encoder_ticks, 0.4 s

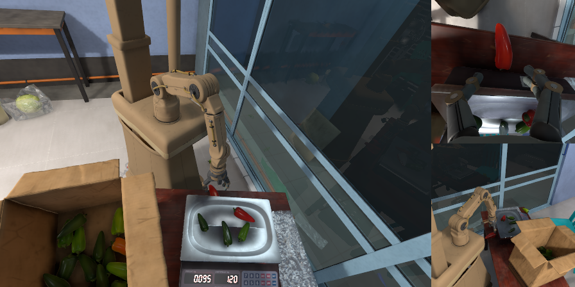R joints 4 56 100 -4 20 -66, 402 -23 99, 11 -1 -99, 55 83 6, 65, tips 0 -40 122, 10 39 123, -10 40 123. Torso joints 316. Camera 606 -394 825, -38 56 -73, 73 67 14
2093,2690,3190,1997,2272,1301,65,0,-40,122,10,39,123,-10,40,123,316

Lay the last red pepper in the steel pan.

2091,2714,3168,1987,2283,1291,64,0,-39,122,10,38,123,-10,39,123,316
